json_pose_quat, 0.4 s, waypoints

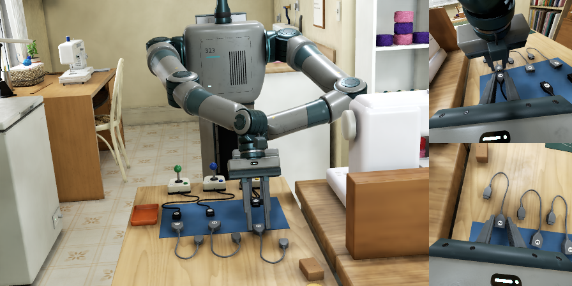R 890 15 21, 42 0 -91, 0 -100 0, 33. L 800 20 54, 88 -12 -46, -14 -99 0, 21. Camera 2078 -112 587, -96 2 -28, 4 100 -6
{"right": {"position": [0.890, 0.015, 0.021], "rotation": [0.000, 0.976, -0.002, 0.217], "gripper": 0.033}, "left": {"position": [0.800, 0.020, 0.054], "rotation": [0.035, 0.853, -0.058, 0.518], "gripper": 0.021}}

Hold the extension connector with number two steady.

{"right": {"position": [0.887, 0.015, 0.024], "rotation": [0.003, 0.976, -0.011, 0.215], "gripper": 0.000}, "left": {"position": [0.802, 0.021, 0.051], "gripper": 0.000}}
